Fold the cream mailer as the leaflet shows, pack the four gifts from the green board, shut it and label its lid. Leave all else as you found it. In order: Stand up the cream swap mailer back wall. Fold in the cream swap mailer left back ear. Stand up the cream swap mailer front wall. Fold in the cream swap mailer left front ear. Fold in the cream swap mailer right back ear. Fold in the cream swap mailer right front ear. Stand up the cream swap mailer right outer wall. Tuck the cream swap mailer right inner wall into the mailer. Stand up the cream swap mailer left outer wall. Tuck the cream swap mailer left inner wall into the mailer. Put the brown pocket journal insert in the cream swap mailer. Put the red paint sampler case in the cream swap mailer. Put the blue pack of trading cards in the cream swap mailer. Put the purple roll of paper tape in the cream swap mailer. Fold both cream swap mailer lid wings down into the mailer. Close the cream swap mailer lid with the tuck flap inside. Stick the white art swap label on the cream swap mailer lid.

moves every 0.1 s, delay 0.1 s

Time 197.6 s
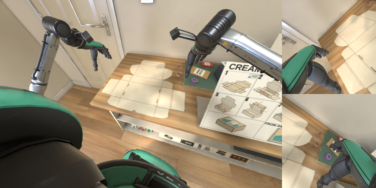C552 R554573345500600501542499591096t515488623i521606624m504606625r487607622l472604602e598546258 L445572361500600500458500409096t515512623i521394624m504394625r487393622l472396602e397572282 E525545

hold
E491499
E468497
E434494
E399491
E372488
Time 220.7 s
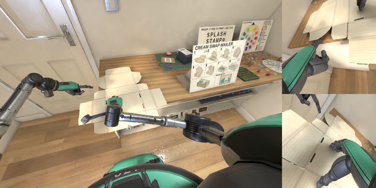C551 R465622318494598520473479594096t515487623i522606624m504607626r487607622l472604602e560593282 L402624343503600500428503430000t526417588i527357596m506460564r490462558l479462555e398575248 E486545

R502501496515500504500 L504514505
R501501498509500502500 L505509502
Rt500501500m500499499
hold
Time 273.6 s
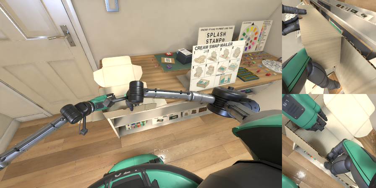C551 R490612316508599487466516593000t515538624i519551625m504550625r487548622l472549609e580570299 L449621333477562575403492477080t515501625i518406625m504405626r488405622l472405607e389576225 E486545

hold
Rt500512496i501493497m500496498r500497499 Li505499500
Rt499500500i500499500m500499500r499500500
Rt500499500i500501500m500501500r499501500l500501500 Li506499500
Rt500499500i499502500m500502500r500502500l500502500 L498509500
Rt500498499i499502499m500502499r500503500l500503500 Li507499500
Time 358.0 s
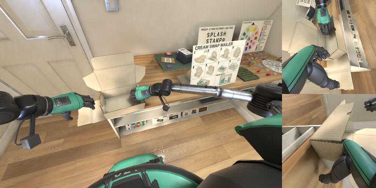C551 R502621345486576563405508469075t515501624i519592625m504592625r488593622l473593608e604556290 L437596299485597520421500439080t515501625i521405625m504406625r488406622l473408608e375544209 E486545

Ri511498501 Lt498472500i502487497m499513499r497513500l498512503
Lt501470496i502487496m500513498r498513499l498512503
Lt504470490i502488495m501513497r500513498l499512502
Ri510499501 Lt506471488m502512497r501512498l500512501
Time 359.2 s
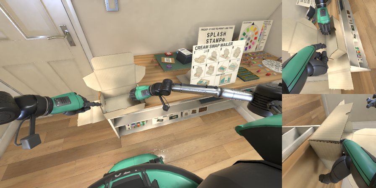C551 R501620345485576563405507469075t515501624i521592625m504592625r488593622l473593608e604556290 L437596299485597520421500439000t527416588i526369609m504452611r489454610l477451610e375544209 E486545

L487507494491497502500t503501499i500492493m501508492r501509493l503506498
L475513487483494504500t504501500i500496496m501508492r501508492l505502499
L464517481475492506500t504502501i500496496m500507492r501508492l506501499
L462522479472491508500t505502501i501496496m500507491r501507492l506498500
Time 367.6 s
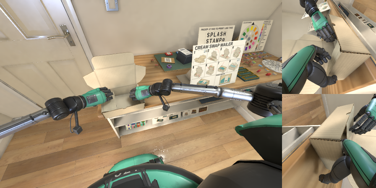C551 R501620345486576563405508469076t515501624i521593626m504592625r488593622l473593608e604556290 L452610329493575566406518470044t515482624i521420626m504425625r488425621l472423609e379555229 E486545

Ri508499500 L499513500505499508500t500496500i500505500m500505500r500504500l500506500
L499512501505499508500i500502500m500500499r500501500l500504500
L499511500504499507500t501495499i500501500m500501500
L498510500503499507500t501492498i500503499m500502499r500502500l500502500
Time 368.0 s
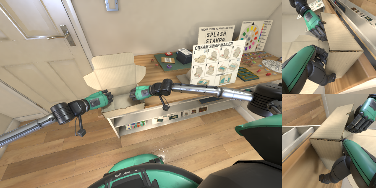C551 R501620345486576563405508469076t515501624i521592625m504592625r488593622l473593608e604556290 L451614329485569570405511469036t515478624i521423626m504429625r488430621l472428609e381561228 E486545

L498508499503500508500t501493499i500504499l500502500
L498507499503500508500i500505499m500503499r500502500l500502500
L499505500503500508500t501496500i500505500m500502500
L498505501502500508500t501495499i500505500m500502500r500502500l500502500
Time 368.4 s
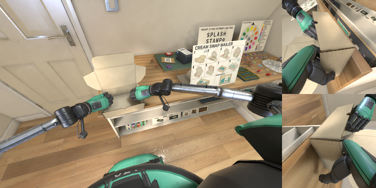C551 R501620345486576563405508469076t515501624i521592625m504592625r488593622l473593608e604556290 L450616328478564573405502469028t515472623i520427625m504432624r488432621l472430609e382563227 E486545

L497506501499500509500t501494499i500505500m500503500
Ri508498501 L497507502497499510500t501492498i500506499m500503500r500503500l501503500
L498505502497497511500t501492498i501506499m500504500
L500502502497497510500t500495499r500502500l500502500
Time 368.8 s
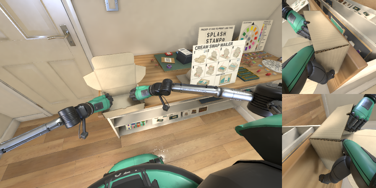C551 R501620345486576563405508469076t515501624i521592626m504592625r488593622l473593608e604556290 L449617329469562572406490468020t516468623i520430625m504435624r488435621l473433609e383565230 E486545

Lt500497500i501503500l500502500
Lt499498500
Ri508498500 L498502501500499501500t499499500i500502500m500501500
Lt498501500i500501500
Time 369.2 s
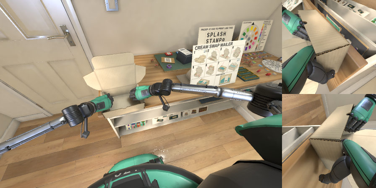C551 R501620345486576563405508469075t515501624i521592626m504592625r488593622l473593608e604556290 L449617329465561571407485467021t516469623i521429625m504435625r488436621l473435609e384565231 E486545

Lt498503501m500501500
hold
Lt501492498i500506499m500503499
Lt503480493i500511497m501505498
Lt503479492i500512497m501506497
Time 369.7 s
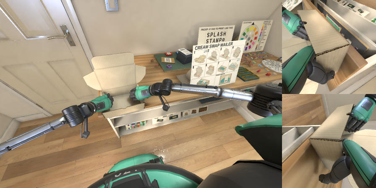C551 R501620345486576563405508469076t515501624i521592625m504592625r488593622l473593608e604556290 L449617329465561571407485467019t515467623i520430625m504435625r488436621l473435609e384565231 E486545

Lt502481493i500514497m501509497r500502500l500501500
Lt502481493i500515497
Lt502480493m500510497
L498502501499499499500t502479492i500515496
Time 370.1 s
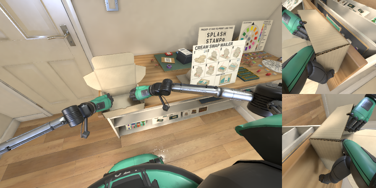C551 R501620345486576563405508469076t515501624i521592625m504592625r488593622l473593608e604556290 L449617329465561571407485467018t515467623i521431625m504436625r488438621l472436609e384565231 E486545

L497502501500499498500t502478491i500515496m500510496
L497501501501499497500
Ri507498501 L497501500501499496500
L497500500501499496500t503477491i500516495m501511496r500501501l500501500
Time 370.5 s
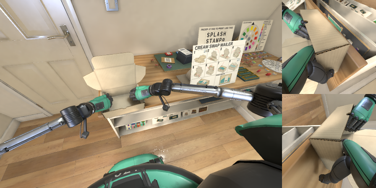C551 R501620345485576563405507469076t515501624i521592625m504592625r488593622l473593608e604556290 L448617328468562571406490467015t514465622i521433625m504437624r488438621l472436609e383565229 E486545

L498500500501499496500
L498499501502499495500m501512496r500502500l500502500
L499499500502500495500t503481493i499513496r500502500l500502500
Lt502489497i499507499m500509497
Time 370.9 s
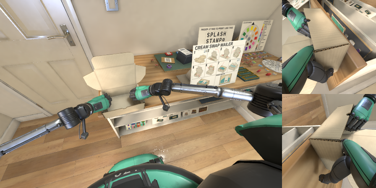C551 R501620345485576563405508469075t515501624i521592626m504592625r488593622l473593608e604556290 L447617328472563573406497466004t515460621i521441623m505441624r488439622l472438609e383565227 E486545

Ri508499500 Lt503487495i499506498m500509496
Lt503485494i500504499m500509496
L501499501t503481492i500506498
hold
Lt504480491i499507498m500511495r500503500l500502500
Ri508500500 Li499508498m500512495r500504499l500503500
L501500501t502487495i500505499m500507497r500502500l500501500
L501502501499500503500t500498499i501500499m500501499r500499500l500499500
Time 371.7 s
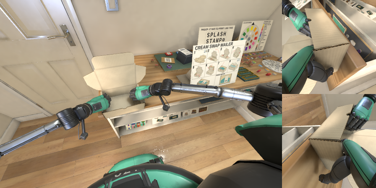C551 R501620345486576563405508469076t515501624i521592625m504592625r488593622l473593608e604556290 L448617328472563573406497466004t515461622i521441624m504441624r488441622l472440609e383564227 E486545

L500504501498500506500t500501500i501499500m501499500r500498500l500497500
L500505501497499507500t500501500i500498500m501498500r500497500l500496500
L500506501498499506500t501501500i500497500m500497500r500497500l500496500
Ri508499501 Lt501502500i500497500m500497500r500496500l500496500
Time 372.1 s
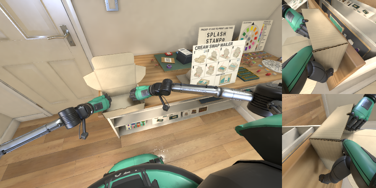C551 R501620345486576563405508469076t515501624i521593625m504592625r488593622l473593608e604556290 L448618328467562571407490466008t514463622i521439624m505440624r488438622l472437609e383565229 E486545

L499501501499500502500t501503500i500496500m500496500r500496500l500496500
L499499501499500503500t500503500i500498500
L500498501499500504500t500506501i500498501m500496501r500496500l500496500
Lt500507501i500498501r500497499
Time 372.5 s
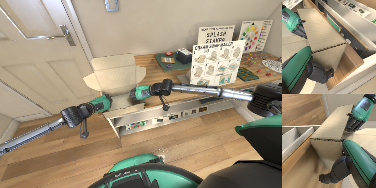C551 R501620345486576563405508469075t515501624i521592626m504592625r488593622l473593608e604556290 L447618328464562570407484466016t515467623i521435624m505435624r488434622l472432609e384565230 E486545

Ri508499500 Lt500506502
Lt500504501i500498501m500498500
Lt500503501
hold
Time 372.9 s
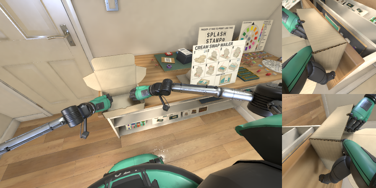C551 R501620345486576563405508469076t515501624i521592625m504592625r488593622l473593608e604556290 L447618328464562570407484466027t515474624i521433625m504432625r488432621l472430609e384565230 E486545

hold
L499500501t500495500i500504500m500504500r500504500l500505500
L498500500i500505500
Lt500495500m500504500r500504500l500505500
Ri508499501 L499500500t500496500m500504500r500504500l501505500
L499500500501500498500t500496500i499500500m499504500r500504500l500505500
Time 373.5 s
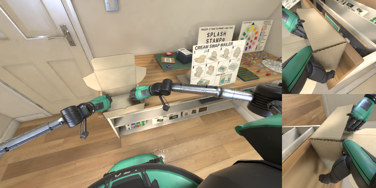C551 R501620345486576563405508469076t515501624i521592625m504592625r488593622l473593608e604556290 L447618328464562570407484466017t515469624i521436626m505437625r488436621l472436609e383565230 E486545

L498499500501500496500t500496500m499504500r500504500l500505500
L498499500501500495500t500496500m500499500r500505500l500505500
L497498501501500496500t500496500r500505500l500505500
L497498501502500496500t500495500r500499500l500505500
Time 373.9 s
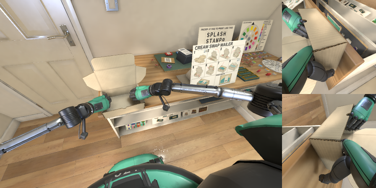C551 R501620345485576563405507469076t515501624i521592626m504592625r488593622l473593608e604556290 L447617328467563571407490466013t515464624i521435626m504436626r487439622l472442609e383564228 E486545

L497498501502500495500t500495500r500500499l501500500
L497499501502500495500t500495500
L497500500501500495500t500499500i500502500m500501500l501498499
L497500500501499497500t501489496i500508498m500505499r500502499l500500499
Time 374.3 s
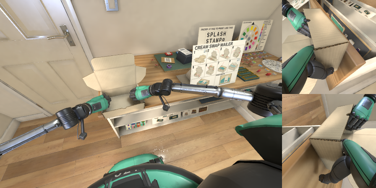C551 R501620345485576563405507469076t515501624i521592626m504592625r488593622l473593608e604556290 L447617328472563573406496466009t515459625i520435626m504436626r487437622l473440610e382564226 E486545

Ri508499500 Lt503478490i500514496m500508497r501504499l500502499
Lt504472485i500517494m500510496r501505498l500502500
hold
Ri508498500 Li499517494m500510496r500506498l500503499
Lt503474487r500505498
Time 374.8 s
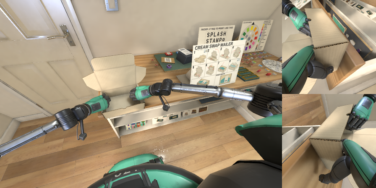C551 R501620344485576563405507469076t515501624i521593625m504592625r488593622l473593608e604556290 L446617328472563573406497466004t515457623i521438625m504437625r487437621l472439609e382564225 E486545

hold
L498502501t503477489i499514495m501509497l501502500
L499506501500499502500t502480491i499513496m501508497r500504499
L499510501499498503500t502482492i500512496m501507498r500503499
L498514501498498504500t502483493i500511497m500506498
L498518501498498504500t503483493i500510497
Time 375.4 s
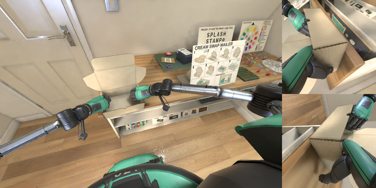C551 R501621345486576563405508469076t515501624i521593625m504592625r488593622l473593608e603557291 L447618328470562573406495465004t514458624i521438625m504438625r487438621l472440609e383565227 E486545

L498522501497498505500l500501500
Ri508497501 L497523501t504483493r501501500
Lt505483493i500509497
Ll500501500
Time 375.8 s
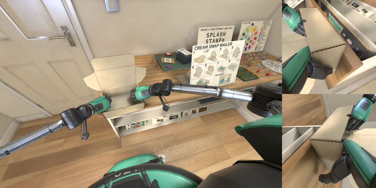C551 R501621345486576563405508469075t515501624i521592625m504592625r488593622l473593608e603557291 L447619329467563570407491464005t510459624i520439625m504439625r488439621l472441609e383566229 E486545

hold
Lt507483494m500504499r500501500
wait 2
L495519501t506484495i500507498m501503499
R502512500 L494520501t506485495
